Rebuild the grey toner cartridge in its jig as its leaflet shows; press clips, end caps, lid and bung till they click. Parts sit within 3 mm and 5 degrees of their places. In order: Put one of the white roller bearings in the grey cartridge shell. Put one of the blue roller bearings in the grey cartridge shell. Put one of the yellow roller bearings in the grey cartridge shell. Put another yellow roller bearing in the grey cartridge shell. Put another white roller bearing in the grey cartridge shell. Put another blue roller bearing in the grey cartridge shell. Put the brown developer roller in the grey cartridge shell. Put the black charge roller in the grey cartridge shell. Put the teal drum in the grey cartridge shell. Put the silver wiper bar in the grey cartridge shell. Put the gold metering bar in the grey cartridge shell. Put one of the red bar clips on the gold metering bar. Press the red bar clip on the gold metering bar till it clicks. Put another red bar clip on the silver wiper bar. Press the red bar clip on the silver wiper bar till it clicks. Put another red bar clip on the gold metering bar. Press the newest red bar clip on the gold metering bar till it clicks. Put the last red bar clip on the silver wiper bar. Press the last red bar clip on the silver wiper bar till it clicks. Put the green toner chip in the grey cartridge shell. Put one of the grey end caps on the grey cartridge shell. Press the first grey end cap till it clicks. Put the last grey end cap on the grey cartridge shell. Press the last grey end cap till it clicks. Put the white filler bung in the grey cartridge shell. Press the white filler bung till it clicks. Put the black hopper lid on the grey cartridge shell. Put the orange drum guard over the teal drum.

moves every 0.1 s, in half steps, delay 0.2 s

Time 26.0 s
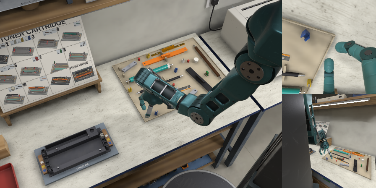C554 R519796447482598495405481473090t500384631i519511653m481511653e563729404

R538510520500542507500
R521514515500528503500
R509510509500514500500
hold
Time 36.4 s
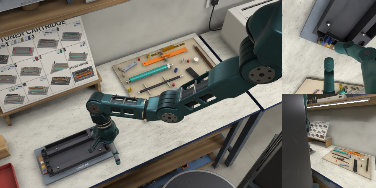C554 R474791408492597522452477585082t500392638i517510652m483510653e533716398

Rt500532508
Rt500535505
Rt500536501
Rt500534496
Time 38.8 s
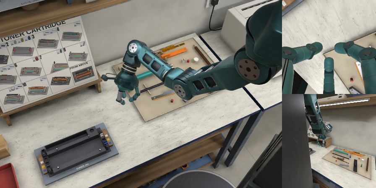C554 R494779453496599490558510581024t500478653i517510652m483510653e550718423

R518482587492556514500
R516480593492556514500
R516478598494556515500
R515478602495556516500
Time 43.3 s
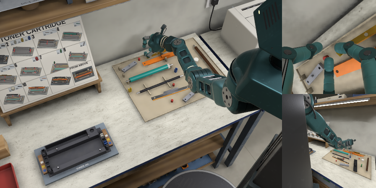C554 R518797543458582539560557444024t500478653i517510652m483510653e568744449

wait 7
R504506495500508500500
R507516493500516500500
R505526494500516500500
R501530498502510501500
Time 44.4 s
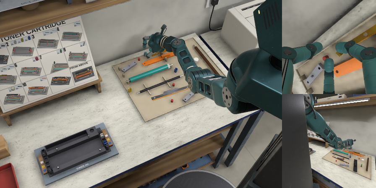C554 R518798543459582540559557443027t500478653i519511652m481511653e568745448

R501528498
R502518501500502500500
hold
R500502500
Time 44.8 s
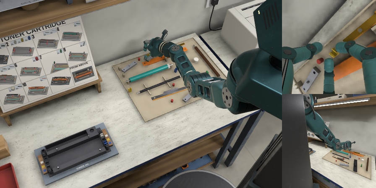C554 R519803542462582543554558438027t500478653i519511652m481511653e567746446

hold
hold
hold
R503500500
hold
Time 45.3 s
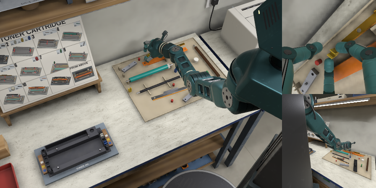C554 R519805542462582543554557438027t500478653i519511652m481511653e567746446

hold
hold
R500500500i493496500m507496500
hold
hold
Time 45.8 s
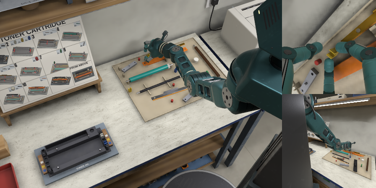C554 R519805542462582543554557438027t500478653i519511652m481511653e567746446

hold
Ri497498500m503498499
Ri495497499m504498498
Ri494497499m505497498
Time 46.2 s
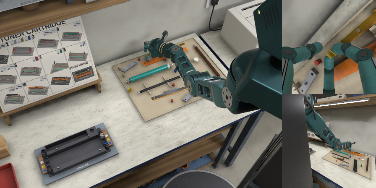C554 R519805542462582543554557438019t500478653i514508653m486508653e567746446

Ri493496498m506496497
Ri493496496m507496496
Ri493496495m508495495
hold
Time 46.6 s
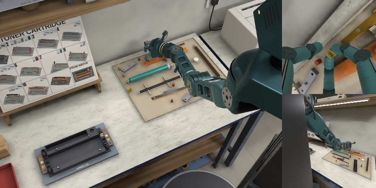C554 R519804542462582543554557438017t500478653i512507654m487508653e567746446

hold
R500486500
R500470497500498500500
R487454483500492500500
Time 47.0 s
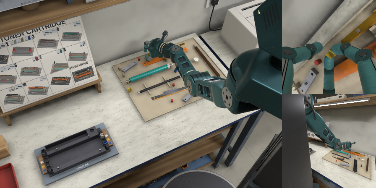C554 R519804542462582543554557438017t500478653i513507653m488507652e567746446

R478448462500484500500
R470462426500480500500
R468482395500478500500
R472486378500478500500
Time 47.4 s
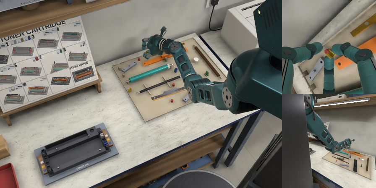C554 R517796539460582541557557441017t500478653i513507653m488507652e568750441

R482480375500480500500
R489474376499482502500
R489470376499484502500
R482464378499486502500
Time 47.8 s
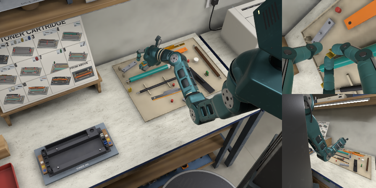C554 R510791511454582534566557452017t500478653i513507653m488507652e570761424

R474460382498488499500
R467456389498490499500
R464460397499492502500
R470474419499494502500
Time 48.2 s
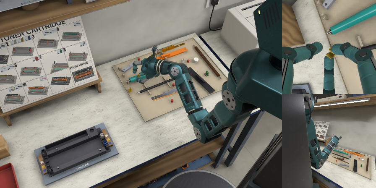C554 R507784489451582531570557457017t500478653i513507653m488507652e574767407

R480490446499494502500
R489498475
hold
hold
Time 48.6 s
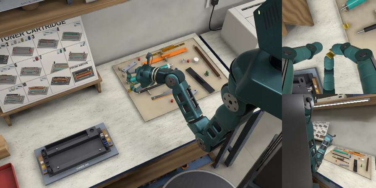C554 R500778471450582528571558460017t500478653i513507653m488507652e576769399

hold
B499500499
B492500491
B478500475
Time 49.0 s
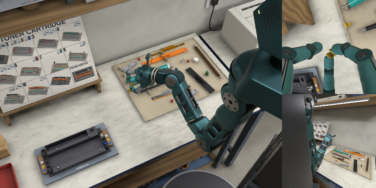C554 R500778471449582528571558461017t500478653i513507653m488507652e576769398

R504498498500500500500 B462501457
R511494495 B451503442
B445503435
B443503436
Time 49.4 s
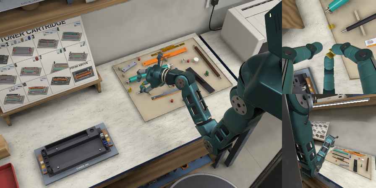C554 R516779472452582532568557454017t500478653i513507653m488507652e584769395

R497500500 B448503442
B457502451
R496502502 B471501468
B487501486
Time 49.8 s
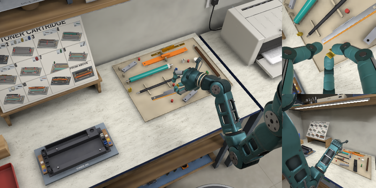C554 R550778470458582539559558444017t500478653i513507653m488507652e605769382

R492504504 B498501504
B501501521
B500501535
R499498494 B500501548
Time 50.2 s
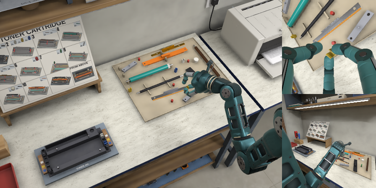C554 R560778468460582541557558441017t500478653i513507653m488507652e611769377

B500501559
B500501567
B500501572
B500501575
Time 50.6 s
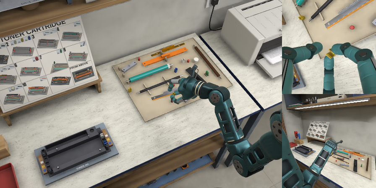C554 R543778456454582535565558450017t500478653i513507653m488507652e608769374

R498500499 B500501573
B500501569
B500501562
B500501552
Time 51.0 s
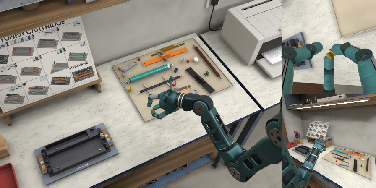C554 R521778435448582524574558465017t500478653i513507653m488507652e603769370

R500502503 B499501540
B499501526
R503500502 B500501512
R503498502 B507501499
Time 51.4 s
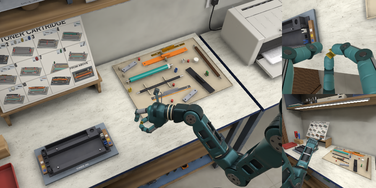C554 R510778420445582516578558476017t500478653i513507653m488507652e600769366

B520500488
B535500478
R491506506 B547499470
B556498466
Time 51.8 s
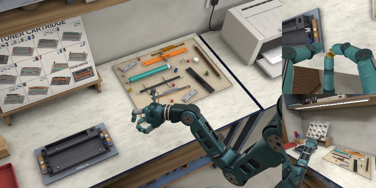C554 R506777421444581517578558477017t500478653i513507653m488507652e596769367

B559498464
B557498467
B550498470
B539498476
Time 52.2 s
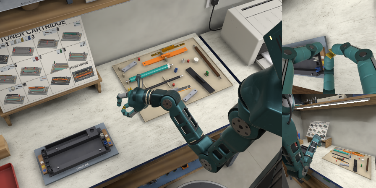C554 R490778442446582521576557470017t500478653i513507653m488507652e577769378

B525499484
R504496495 B511499493
hold
hold
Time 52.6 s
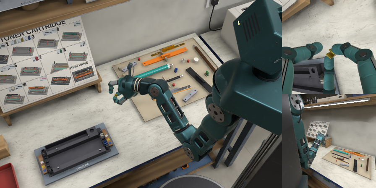C554 R482779456448582524574557465017t500478653i513507653m488507652e564769389

hold
R499502502
hold
hold
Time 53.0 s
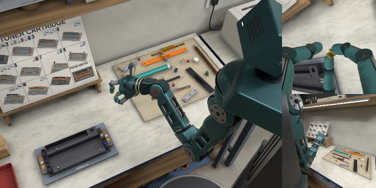C554 R483778455447582524574558466017t500478653i513507653m488507652e563769389

hold
hold
hold
B500500500
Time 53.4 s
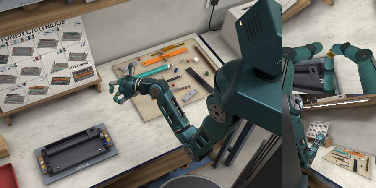C554 R482778455447582524574558466017t500478653i513507653m488507652e563769389

R500492500e500490500
R500476500e500476500
R500460500e499462502
R500448500e498458503
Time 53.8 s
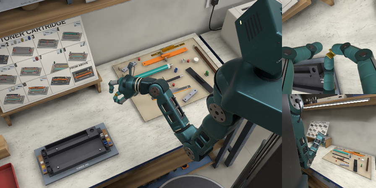C554 R482777455448582524574558466017t500478653i513507653m488507652e563768389

R500446500e498456503
R500452500e499456502
R500456500e500456500
R500458500e500458500
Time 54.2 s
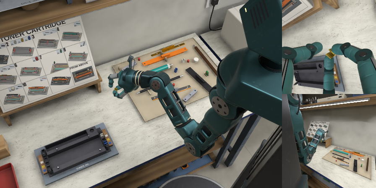C554 R482766455447582524574558466017t500478653i513507653m488507652e563760389

R500460500e500458500
R500460500e500458500
R500462500e501458498
R500472500e504460495
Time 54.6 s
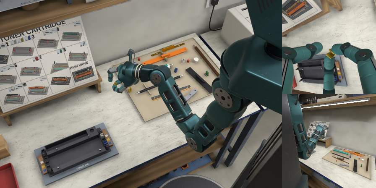C554 R482757455448582524574558466017t500478653i513507653m488507652e563751390

R500486500e504476495
hold
hold
hold
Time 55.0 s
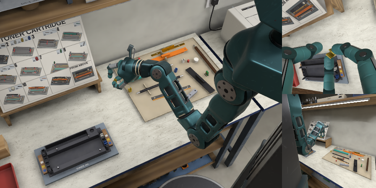C554 R482752455448582524574558466017t500478653i513507653m488507652e563743389

hold
R495496484500488500500
R489494465500476500500
R483498441499462502500
R482506420497450500500
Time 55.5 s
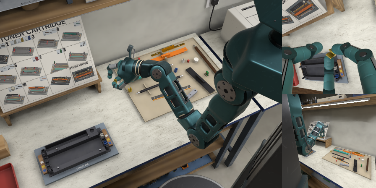C554 R482752454447582522575558468017t500478653i513507653m488507652e563743389

R488516407497442500500
R497522402497438500500
R510528401496438499500
R521530399497438498500
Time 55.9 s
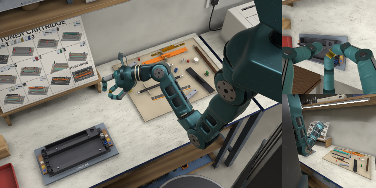C554 R478753438442582503582558495017t500478653i513507653m488507652e564743389

R533530400497438498500
R543530403496438499500
R554530408496440499500
R563530410497438498500
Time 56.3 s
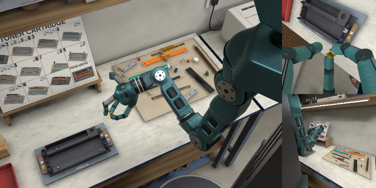C554 R481759416448582476577557530017t500478653i513507653m488507652e565743387

R571528413497438498500
R574528415498440499500
R564526405497444508500
R551528396497448515500
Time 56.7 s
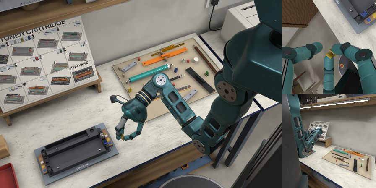C554 R494765396464582455557557559017t500478653i513507653m488507652e567744384

R544542396504452518500
R540556408516456519500
R532564439529458518500
R522568474539462518500
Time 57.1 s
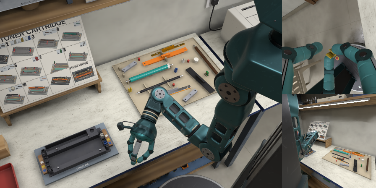C554 R505772374475580445525560576017t500478653i513507653m488507652e574744377

R512566504545464520500
R508560520546466521500
R504550535545466520500
R501544543543466519500
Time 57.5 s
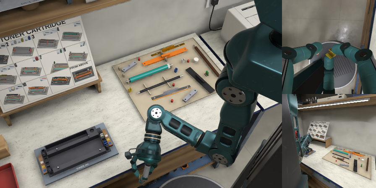C554 R510786367478590461493538592017t500478653i513507653m488507652e580743375

R500538547543464519500
R499534549543460516500
R501526550543458512500
R501522553543458509500
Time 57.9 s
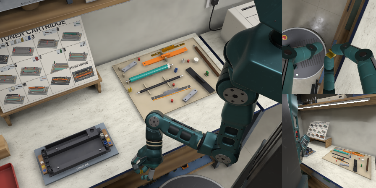C554 R511797376472595485466504594017t500478653i513507653m488507652e582743375

R503518554541458508500
R504516552540456507500
R505510551539454501500
R508504550535454496500
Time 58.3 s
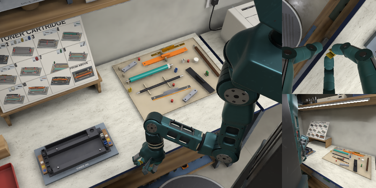C554 R511801386467594503442477578017t500478653i513507653m488507652e582743375

R509500549535452493500
R509500549536452491500
R510498547535452489500
R514494545533454485500
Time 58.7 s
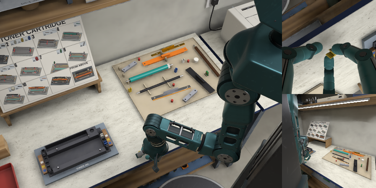C554 R513803399464592517418460541017t500478653i513507653m488507652e583743376

R516490543532454479500
R517488542532454476500
R518486540530456475500
R519482538528456471500
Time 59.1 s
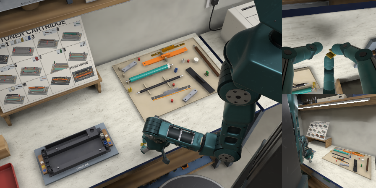C554 R516802409466590527406465499017t500478653i513507653m488507652e583743376

R519478536528458468500
R517476535529460467500
R513474529527460466500
R511470525527460463500
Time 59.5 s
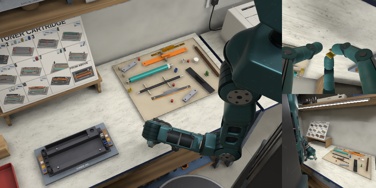C554 R521798418475590535408489463017t500478653i513507653m488507652e583743377

R506464519527462460500
R498460513527464460500
R485454504525462462500
R472450494524462463500
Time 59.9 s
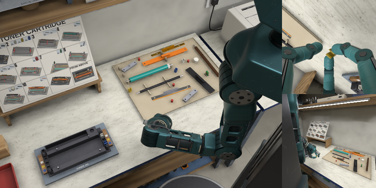C554 R524793423486588545421518441017t500478653i513507653m488507652e583743378

R451442479518462461500
R431438470511460464500
R407446475505452476500
R391458487501446491500
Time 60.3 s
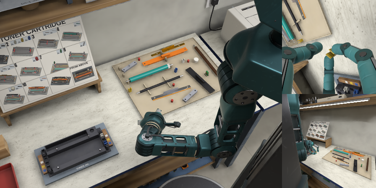C554 R518780423498581558455551427017t500478653i513507653m488507652e577744380

R386466494500442500500
R388468491499440502500
R395472485498440503500
R405478481499444504500
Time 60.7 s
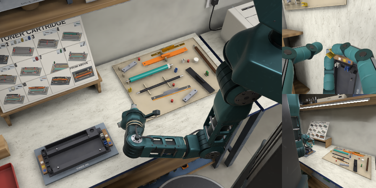C554 R495770419485580558490557418017t500478653i513507653m488507652e567744379

R431490480499456504500
R456498483498470503500
R478502489498484503500
hold
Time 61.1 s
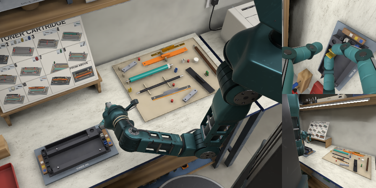C554 R475766416464580547522557421017t500478653i513507653m488507652e564744379

hold
hold
hold
R500508500e500508500
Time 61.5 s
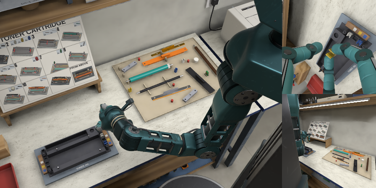C554 R472766414460580544527556422017t500478653i513507653m488507652e564744379

R500522500e500522500
R502538501e500536500
R500550500e502542501
R500552500e502542501
